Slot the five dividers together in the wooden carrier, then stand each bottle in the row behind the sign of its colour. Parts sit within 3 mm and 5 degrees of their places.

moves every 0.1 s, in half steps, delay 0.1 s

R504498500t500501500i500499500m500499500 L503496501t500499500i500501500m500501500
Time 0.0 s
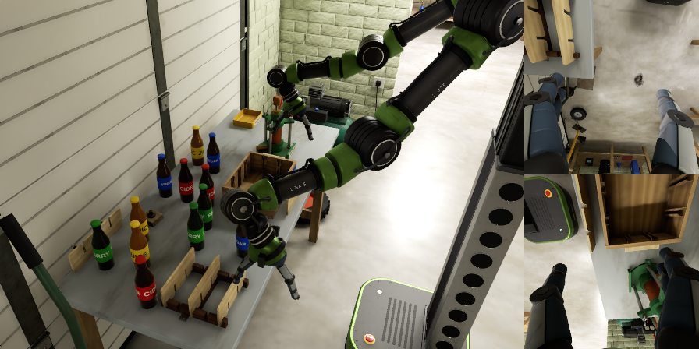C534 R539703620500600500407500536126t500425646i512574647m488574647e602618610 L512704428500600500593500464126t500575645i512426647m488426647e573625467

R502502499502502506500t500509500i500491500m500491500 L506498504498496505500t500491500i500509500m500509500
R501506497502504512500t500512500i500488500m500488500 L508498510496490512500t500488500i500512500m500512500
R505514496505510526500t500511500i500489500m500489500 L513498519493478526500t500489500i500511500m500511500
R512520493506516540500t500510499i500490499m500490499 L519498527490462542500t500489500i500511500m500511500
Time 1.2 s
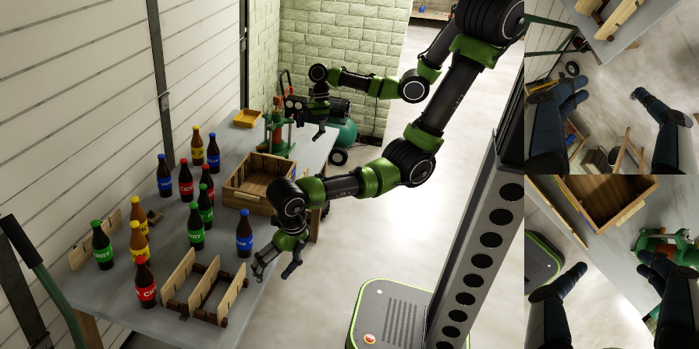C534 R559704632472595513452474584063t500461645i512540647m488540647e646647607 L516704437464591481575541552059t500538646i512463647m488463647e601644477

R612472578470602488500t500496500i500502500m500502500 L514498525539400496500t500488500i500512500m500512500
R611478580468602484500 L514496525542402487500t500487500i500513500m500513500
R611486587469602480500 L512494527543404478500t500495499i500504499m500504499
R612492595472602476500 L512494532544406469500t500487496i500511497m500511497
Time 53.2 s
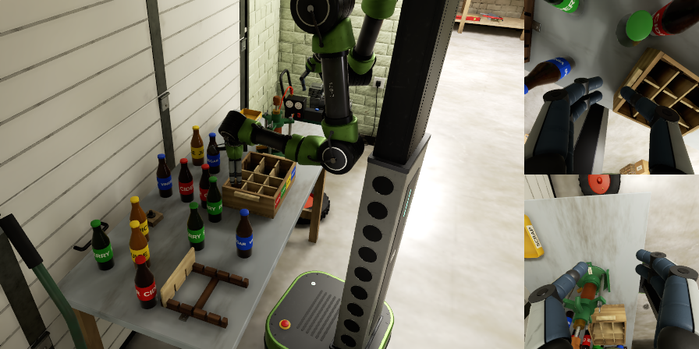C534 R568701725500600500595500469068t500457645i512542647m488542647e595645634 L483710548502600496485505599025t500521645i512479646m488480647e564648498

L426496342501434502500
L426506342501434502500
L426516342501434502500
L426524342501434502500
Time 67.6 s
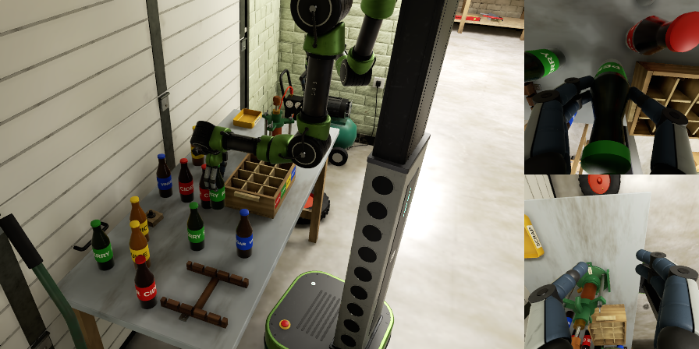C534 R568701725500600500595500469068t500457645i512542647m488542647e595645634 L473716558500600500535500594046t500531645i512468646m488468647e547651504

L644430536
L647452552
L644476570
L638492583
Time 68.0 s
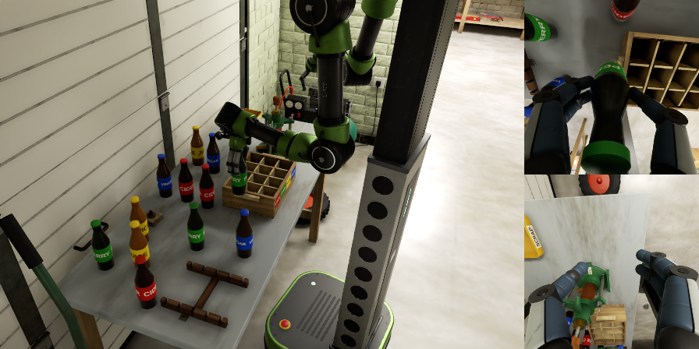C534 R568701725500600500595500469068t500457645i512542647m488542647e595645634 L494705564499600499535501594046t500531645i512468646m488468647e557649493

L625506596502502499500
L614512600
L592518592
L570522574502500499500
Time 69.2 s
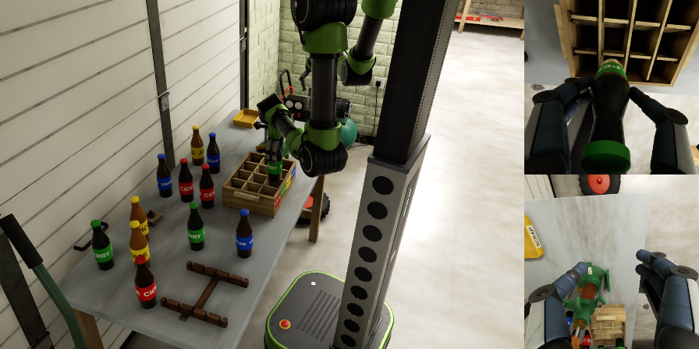C534 R568701725500600500595500469068t500457645i512542647m488542647e595645634 L521709587500600500536500593046t500531645i512468646m488468647e548649491

L501550502
L500578500
L501602497
L501610497
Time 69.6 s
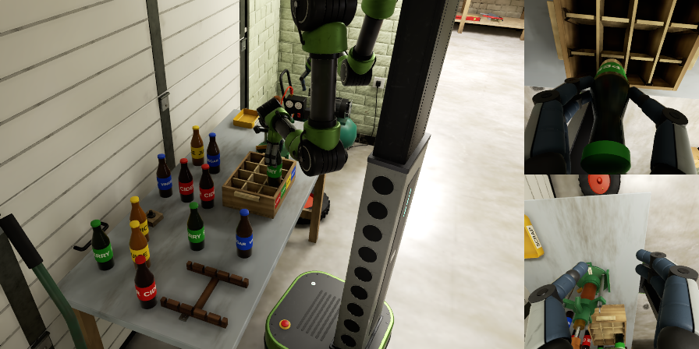C534 R568701726500600500595500469068t500457645i512542647m488542647e595645634 L521717587499600499536502593046t500531645i512468646m488468647e547650492

L501594497
L501568497
L501538497
hold
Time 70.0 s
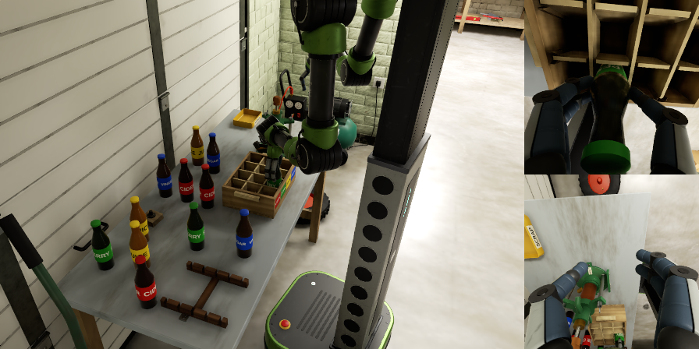C534 R568701725500600500595500469068t500457645i512542647m488542647e595645634 L521732587499600498536502593046t500531645i512468646m488468647e546650495

hold
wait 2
L501500497t500487497i500512498m500512498
L501500497500502500500t500499500i500501500m500501500
Lt500501500i500499500m500499500
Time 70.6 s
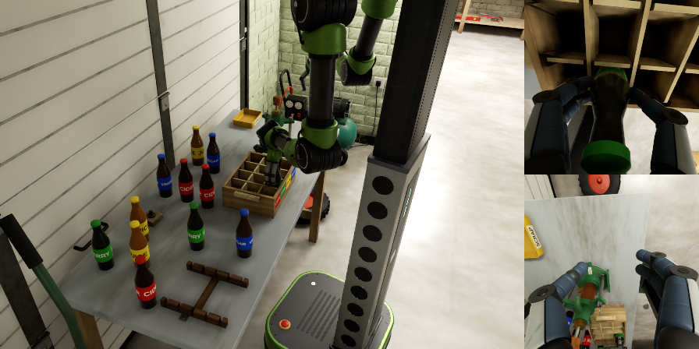C534 R568701725500600500595500469068t500457645i512542647m488542647e595645634 L521733588499600499536501593047t500532645i512468647m488468647e546650495

L500498496t500502500i500497500m500497500
L500490496t500503500i500496500m500496500
L500476496t500508500i500492500m500492500
L499454496t500510500m500492500
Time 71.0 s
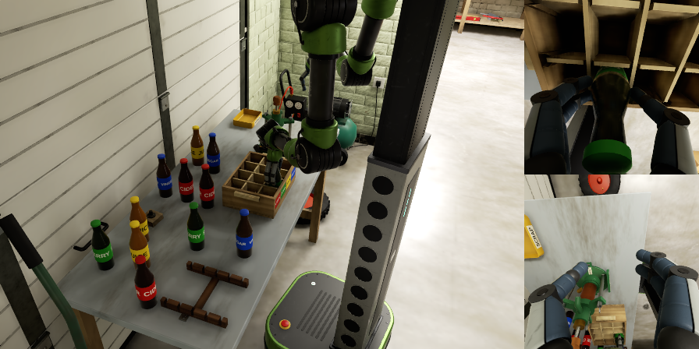C534 R568701725500600500595500469068t500457645i512542647m488542647e595645634 L521733587499600499537502593054t500535645i512464647m488465647e546650495

L499434498
L497414497t500503501
L490402495500502500500
L474404493500506500500
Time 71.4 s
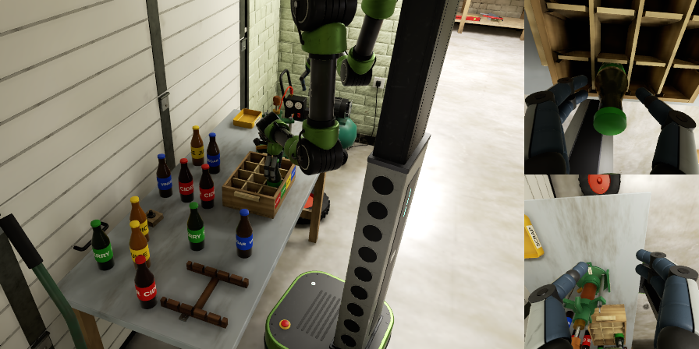C534 R568701725500600500595500469068t500457645i512542647m488542647e595645634 L521723587499600499537501593068t500544645i512458647m488458647e547650493

L453418490500510500500
L426438485500514500500
L398456483500520500500
L370472478500526500500
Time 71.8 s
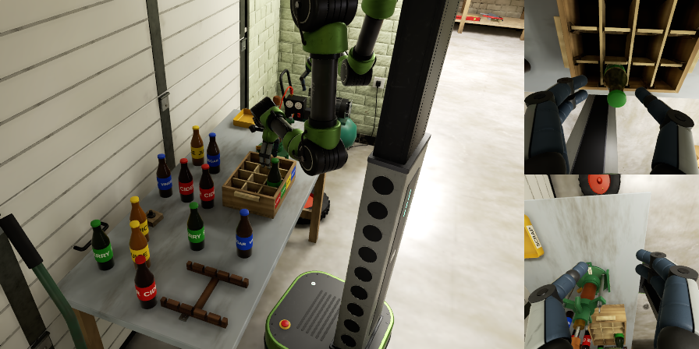C534 R568701725500600500595500469068t500457645i512542647m488542647e595645634 L513710586499600499541501591068t500543646i512458647m488458647e548650496

L352484474500532500500
L340492472500536500500
L337496469500538500500
L341498469500538500500
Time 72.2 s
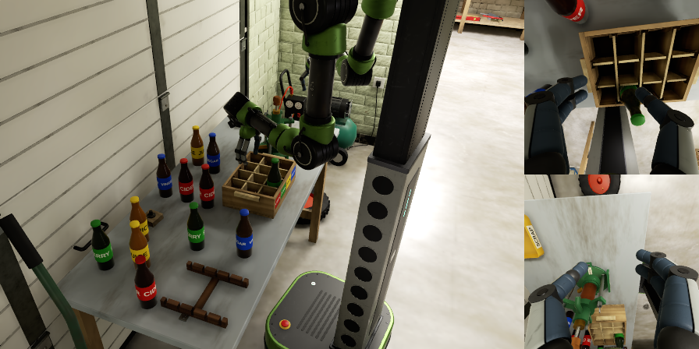C534 R568701726500600500595500469068t500457645i512542647m488542647e595645634 L491708583500600500556501583068t500543646i512458647m488458647e540651508

L348498471500534500500
L367500475500528500500
L387502478500522500500
L415506483500516500500
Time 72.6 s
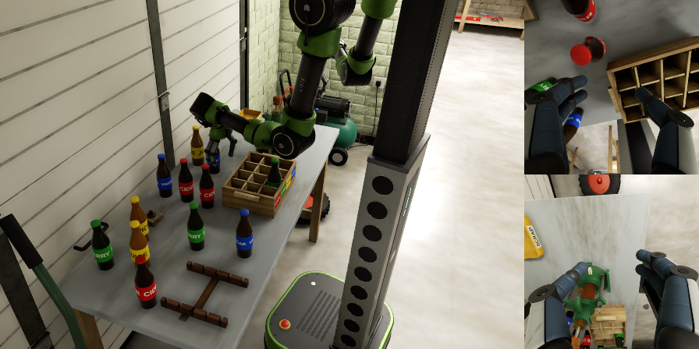C534 R568701725500600500595500469068t500457645i512542647m488542647e595645634 L467708579500600500570500572068t500543646i512458647m488458647e525649518

L438510487500510500500
L462508491
hold
hold
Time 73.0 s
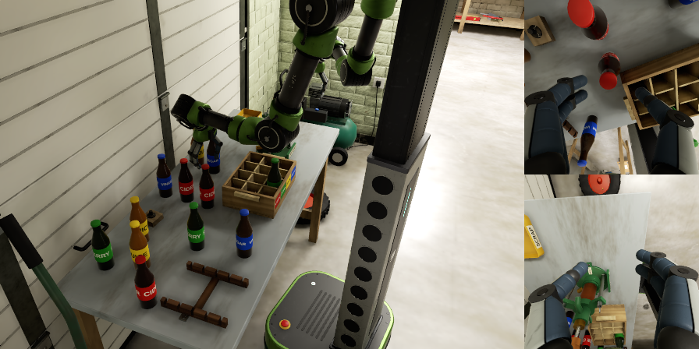C534 R568701725500600500595500469068t500457645i512542647m488542647e595645634 L457710578500600500574500567068t500543646i512458647m488458647e518647521

hold
hold
L502548499t500496500i500505500m500505500
L502594499501502502500
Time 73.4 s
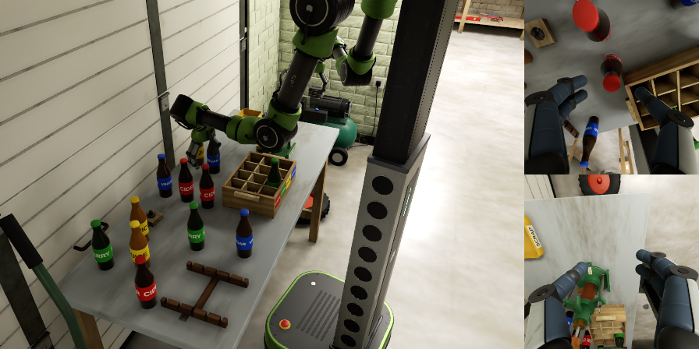C534 R568701725500600500595500469068t500457645i512542647m488542647e595645634 L457711578500600500574500568067t500542646i512459647m488458647e518647521

L502636499t500495500i500505500m500505500
L501644497t500495500i500505500m500505500
L501612497t500495500i500505500m500505500
L500572496t500495500i500505500m500505500
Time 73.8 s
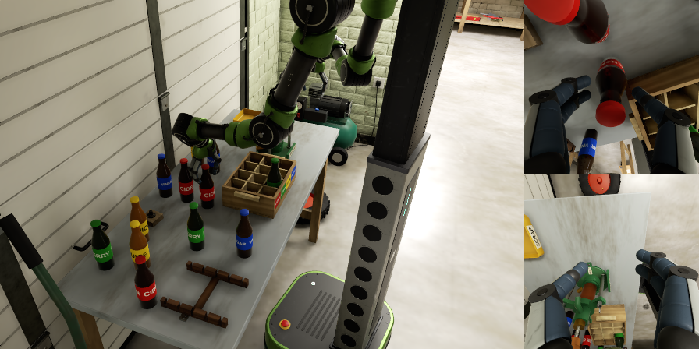C534 R568701725500600500595500469068t500457645i512542647m488542647e595645634 L457731578500600500574500567055t500536646i512465647m488464647e513645524

L501534497t500495500i500505500m500505500
Lt500498500i500505500m500505500
Li500501500m500501500
Lt500489497i500508498m500508498
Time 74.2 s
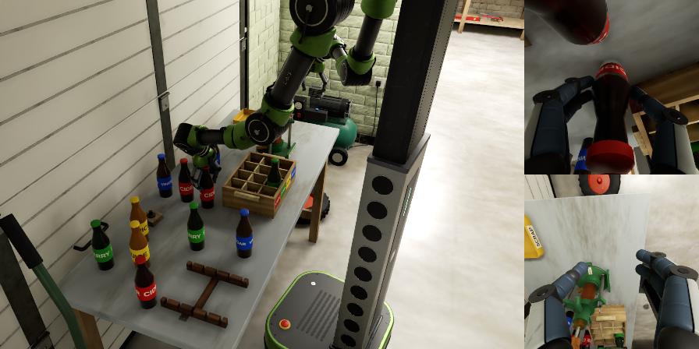C534 R568701725500600500595500469068t500457645i512542647m488542647e595645634 L457736578499600500574500567050t500535646i512468647m488467647e512645525

Lt500478493i500516496m500516496
L501498497t500471490i500522494m500522494
L501482497t500473491
L500462496t500473491i500522494m500522494
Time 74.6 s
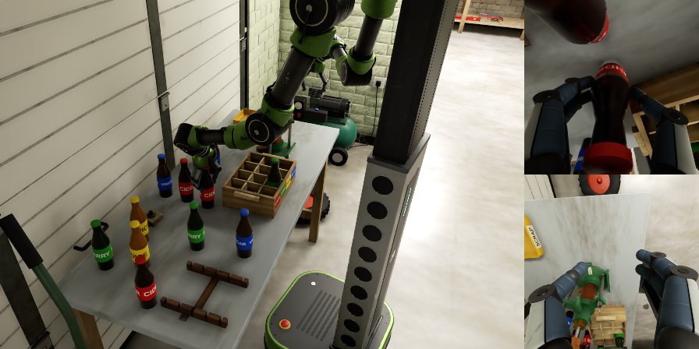C534 R568701725500600500595500469068t500457645i512542647m488542647e595645634 L457736578499600500574501567046t500532645i512469646m488468646e512645525

L505430490500502500500
L516402479500506500500
L539388451500512500500
L562388426500516500500
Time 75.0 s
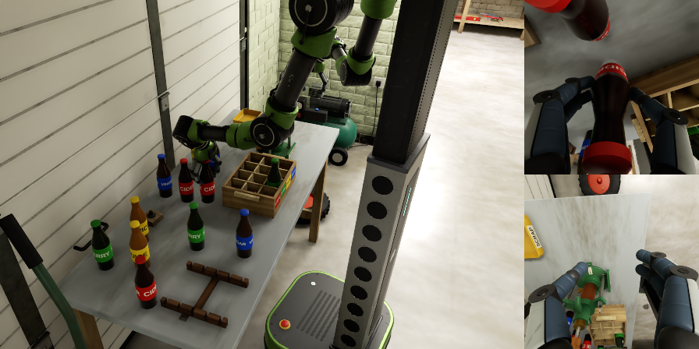C534 R568701725500600500595500469068t500457645i512542647m488542647e595645634 L459724576499600500576500565046t500532645i512469646m488468646e518647521

L588404405501518502500
L608420400501518504500
L631442415501520504500
L646458439501520502500
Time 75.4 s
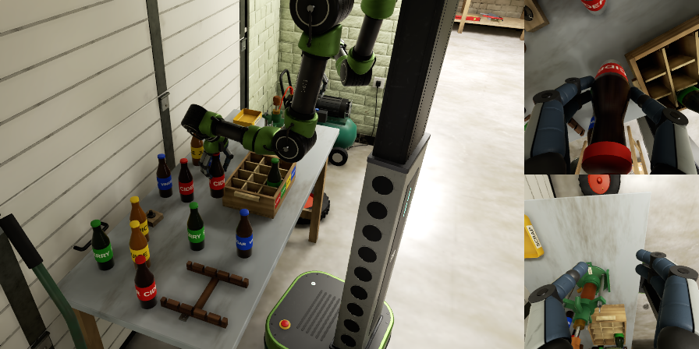C534 R568701725500600500595500469068t500457645i512542647m488542647e595645634 L473710561498600501582501557046t500532645i512469646m488468646e537651510

L658476477500524500500
L660488511497526497500
L655496543497526497500
L643502562497522497500
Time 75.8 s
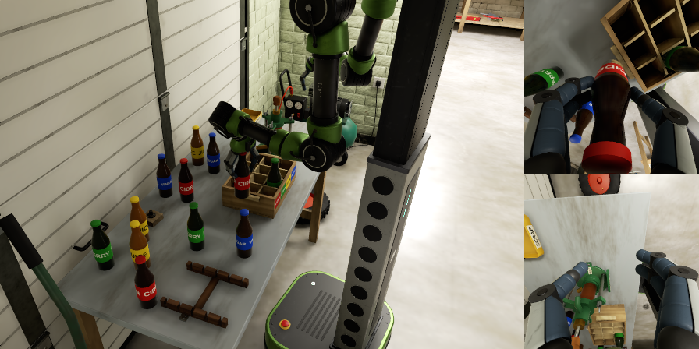C534 R568701725500600500595500469068t500457645i512542647m488542647e595645634 L498708560498600500589502546046t500532645i512469646m488468646e551650499

L619504567499516496500
L593506559501512497500
L558502540
L531502520
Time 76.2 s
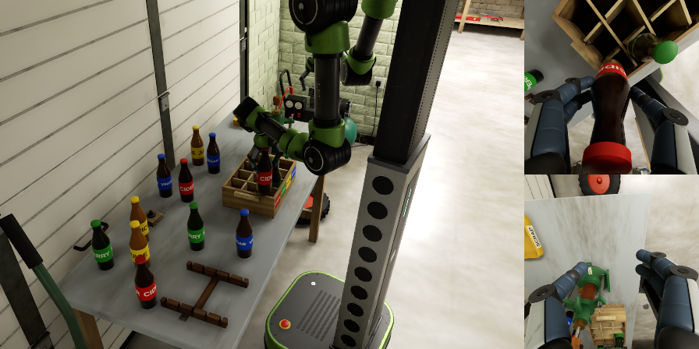C534 R568701726500600500595500469068t500457645i512542647m488542647e595645634 L514709570498600499592502539046t500532645i512469646m488468646e551650494

hold
L504498500
hold
hold
L500506500
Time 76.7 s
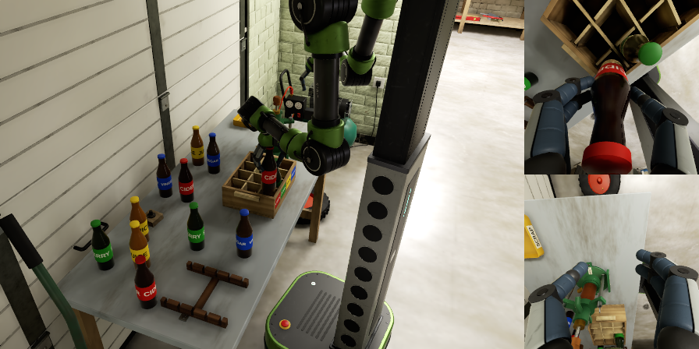C534 R568701725500600500595500469068t500457645i512542647m488542647e595645634 L515709571499600500592501539046t500532645i512469646m488468646e550650494

L501522502
L501550502
L503578501
L502600499
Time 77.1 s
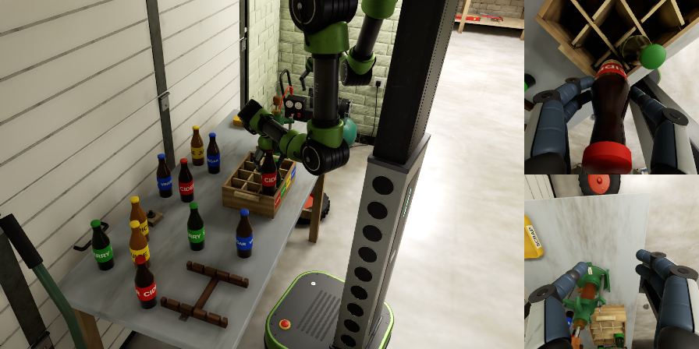C534 R568701725500600500595500469068t500457645i512542647m488542647e595645634 L515716572499600500592501539046t500532645i512469646m488468646e550650495

L501610497
L501594497
L502570495
L501538497
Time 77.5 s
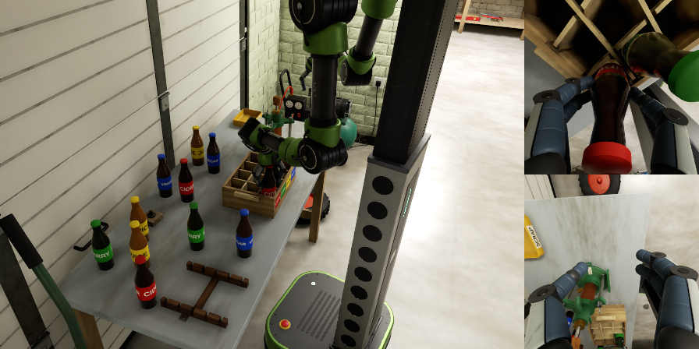C534 R568701725500600500595500469068t500457645i512542647m488542647e595645634 L515731572499600500592501539046t500532645i512469646m488468646e548650497

hold
hold
hold
hold
L500500496498500501500t500486497i500511498m500512498
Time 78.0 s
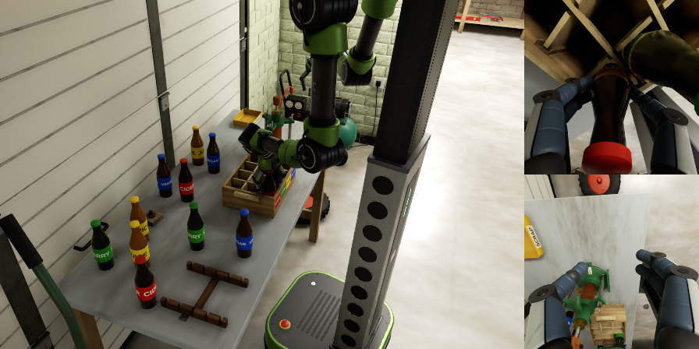C534 R568701725500600500595500469068t500457645i512542647m488542647e595645634 L515734572499600500592501539046t500532645i512469646m488468646e548650498

L500500496498502501500t500500501i500501500m500501500
Lt500501500i500499500m500499500
L501498497t500502500i500497500m500497500
L501484497
L501464497i500499500m500499500
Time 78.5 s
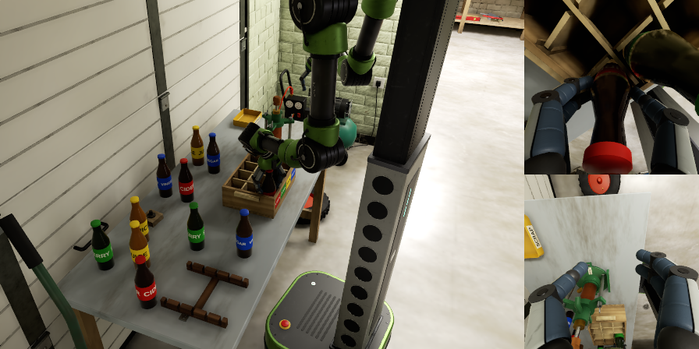C534 R568701725500600500595500469068t500457645i512542647m488542647e595645634 L515733572499600499593502538052t500535645i512466647m488466647e547650498

L501428497
L501396497500498500500
L498370494500492500500
L492362490500484500500t500501500
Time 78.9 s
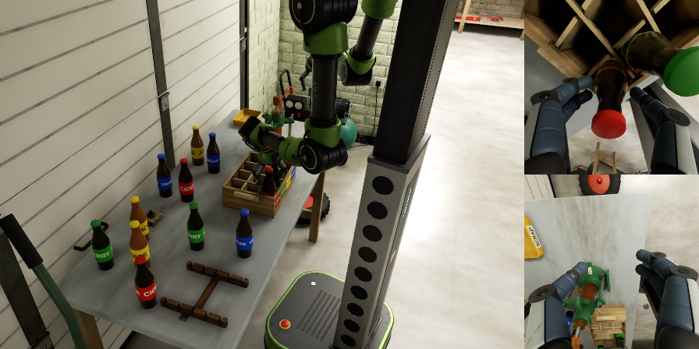C534 R568701725500600500595500469068t500457645i512542647m488542647e595645634 L515723572498600499592502538052t500535645i512466646m488465647e549650495

L476380475500476500500
L455408459500472500500
L426444434500464500500i500499500
L402470415500456500500
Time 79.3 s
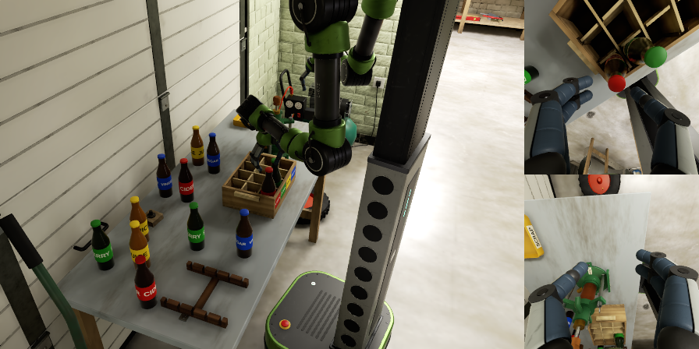C534 R568701725500600500595500469068t500457645i512542647m488542647e595645634 L511705568499600500587501549053t500536645i512466646m488465647e553649494

L386486400500448500500
L377496392500444500500
L373498389500442500500
L373500387500440500500
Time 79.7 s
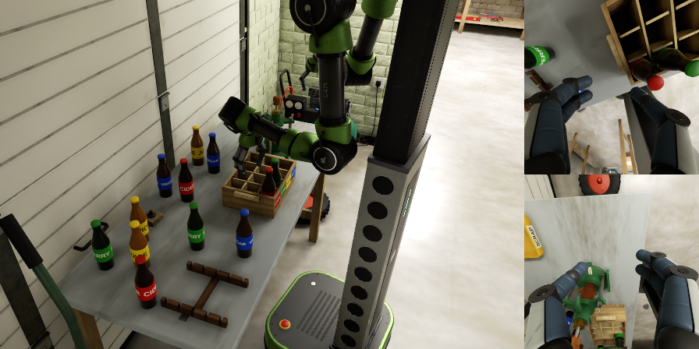C534 R568701725500600500595500469068t500457645i512542647m488542647e595645634 L494702554500600500571500570053t500536645i512465646m488465647e556649499

L372500385498440501500
L372500385498442501500
L372498385499444503500
L376500390499448503500
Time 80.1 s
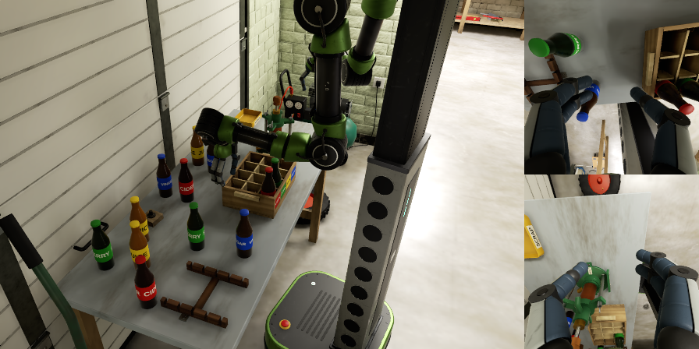C534 R568701725500600500595500469068t500457645i512542647m488542647e595645634 L474702537500600500546500589053t500536645i512465646m488465647e549651506

L391506402499456503500
L410516418498466501500
L439534444498474501500
L464546466498480501500
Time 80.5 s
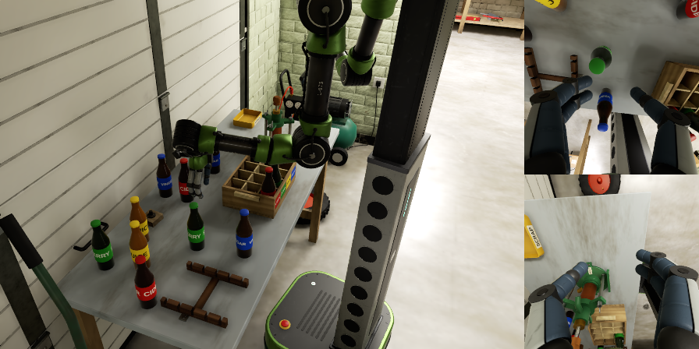C534 R568701725500600500595500469068t500457645i512542647m488542647e595645634 L458703523500600500525500597053t500536645i512465646m488465647e539651507

L486542484
hold
hold
hold
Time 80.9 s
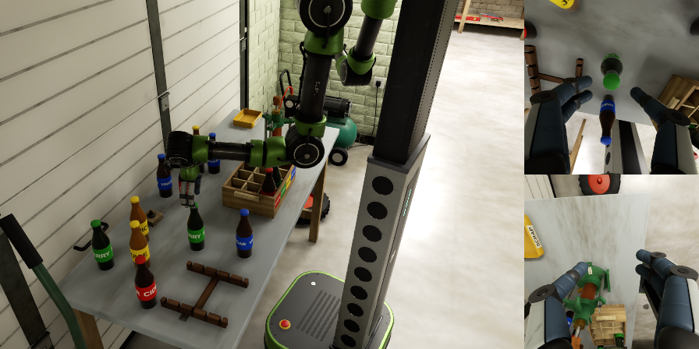C534 R568701725500600500595500469068t500457645i512542647m488542647e595645634 L454709520500600499518501598053t500536645i512465646m488465647e538651507

hold
hold
L500548500t500502500i500498500m500498500
L498596501502500499500
L498638501
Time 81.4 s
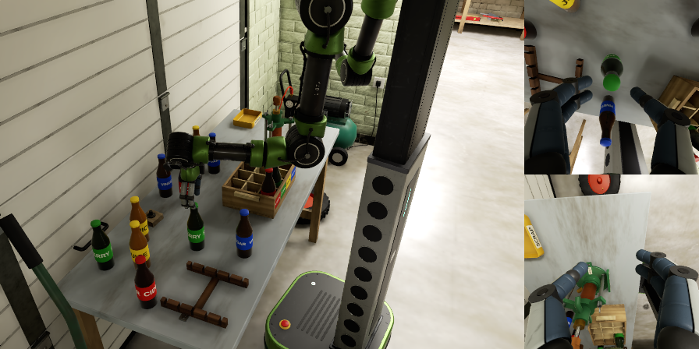C534 R568701725500600500595500469068t500457645i512542647m488542647e595645634 L454712521500600499518501598055t500536645i512464646m488465647e537651507

L499646498
L501614497
L501572497
hold
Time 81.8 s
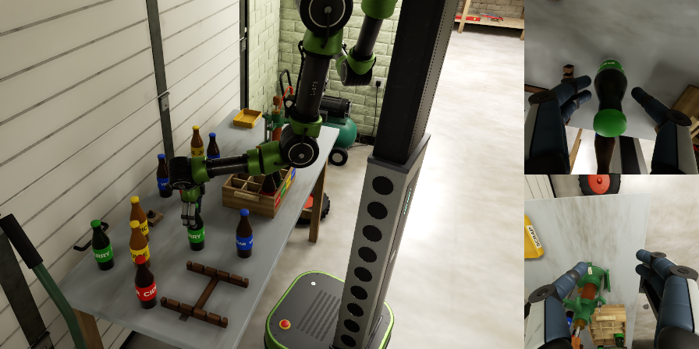C534 R568701725500600500595500469068t500457645i512542647m488542647e595645634 L454733521501600500518500598057t500537645i512463646m488464647e533651507

hold
hold
hold
hold
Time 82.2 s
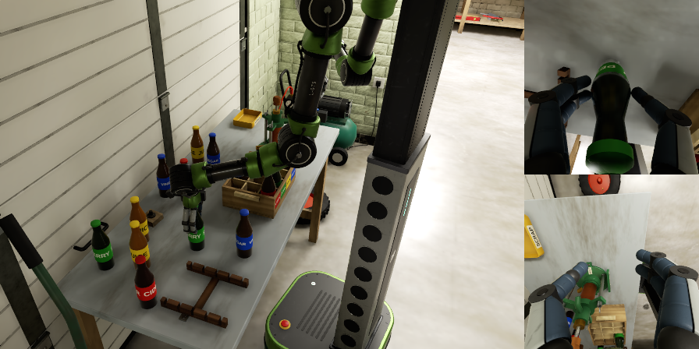C534 R568701725500600500595500469068t500457645i512542647m488542647e595645634 L454735521500600500518500598057t500537645i512463646m488464647e532651507

L501502497t500496500i500504500m500504500
Lt500495500i500505500m500505500
L501502497m500505500
Lt500499500i500505500m500505500
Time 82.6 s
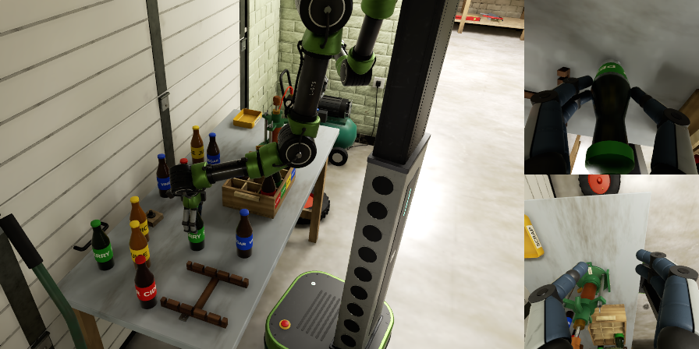C534 R568701725500600500595500469068t500457645i512542647m488542647e595645634 L454736521500600500518500598050t500535645i512467647m488467647e532651507

Lt500496500i500503500m500503500
Lt500485497i500510498m500511498
Lt500475492i500518495m500518495
L502498499t500472490i500521494m500521494
L502482499i500522495m500523494
L502462499
L505428507
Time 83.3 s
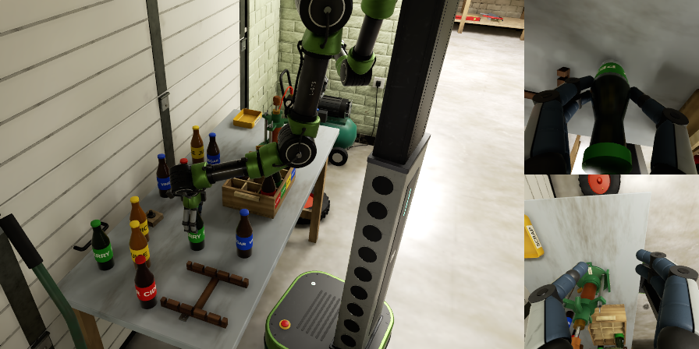C534 R568701725500600500595500469068t500457645i512542647m488542647e595645634 L454735521500600500518500598046t500531644i512468646m488468647e533651507

L510400522t500474492i500522494
L527388554
L541390587
L557406618500502500500
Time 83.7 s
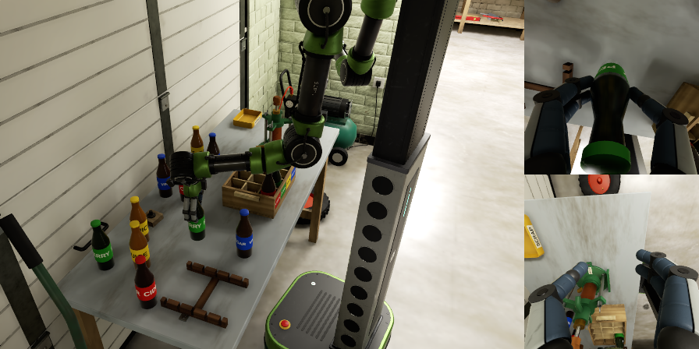C534 R568701725500600500595500469068t500457645i512542647m488542647e595645634 L456721525500600500518500598046t500531644i512468647m488468647e540651507

L564424636
L569444645
L571460651
L572474653502502499500
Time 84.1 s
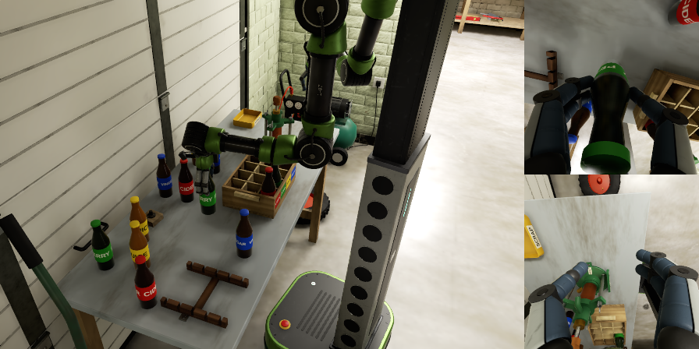C534 R568701725500600500595500469068t500457645i512542647m488542647e595645634 L465710546500600499518501598046t500531644i512468647m488468647e546651506

L572484654
L572492654
L571496657
L571500655
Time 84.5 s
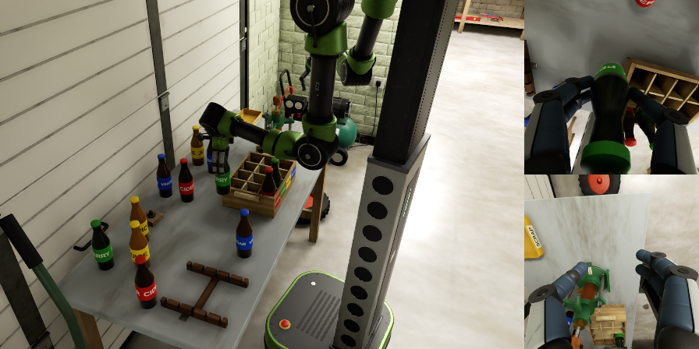C534 R568701725500600500595500469068t500457645i512542647m488542647e595645634 L477708570500600499519501598046t500531644i512468647m488468647e544651505

L568502650503502501500
L561504629
L548504601
L530502564
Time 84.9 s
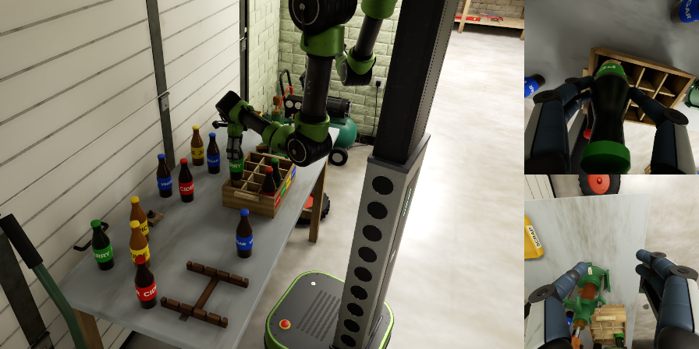C534 R568701726500600500595500469068t500457645i512542647m488542647e595645634 L487708592499600499520501598046t500531644i512468647m488468647e539651510

hold
L506498511
hold
hold
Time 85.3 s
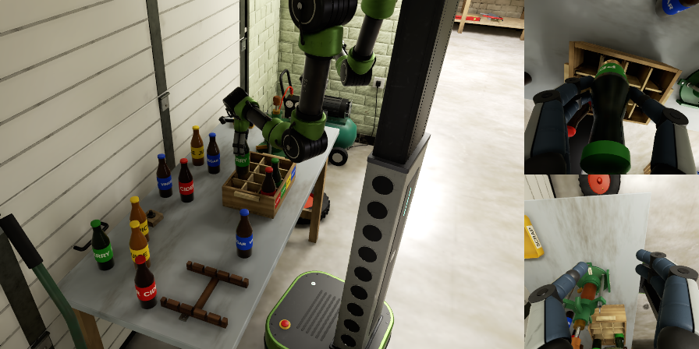C534 R568701725500600500595500469068t500457645i512542647m488542647e595645634 L490709598499600499520501598046t500531644i512468647m488468647e538651511

hold
L500506500
L500522500498500501500
L500552500
